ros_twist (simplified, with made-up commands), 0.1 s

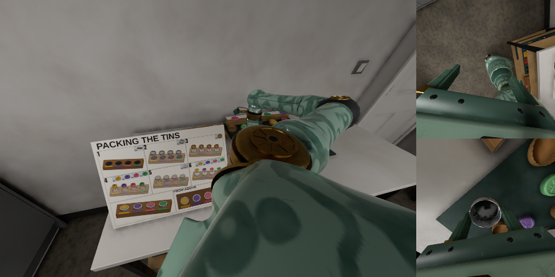R 82 -701 76, 1 0 -100, 14 -99 1, 65. L 359 309 330, 0 0 -100, 0 -100 0, 110. Base. Head -70 39. Camera 84 -80 536, 27 -73 -63, -94 -34 0

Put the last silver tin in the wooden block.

right_twist: {linear: {x: 0.256, y: 0.101, z: 0.067}, angular: {x: 0.00, y: -0.03, z: 1.65}}
right_gripper: {position: 0.060}
left_twist: {linear: {x: 0.000, y: 0.000, z: 0.000}, angular: {x: 0.00, y: 0.00, z: 0.00}}
left_gripper: {position: 0.110}
cmd_vel: {linear: {x: 0.000, y: 0.000}, angular: {z: 0.00}}
head: {pan: 0.00, tilt: 0.00}
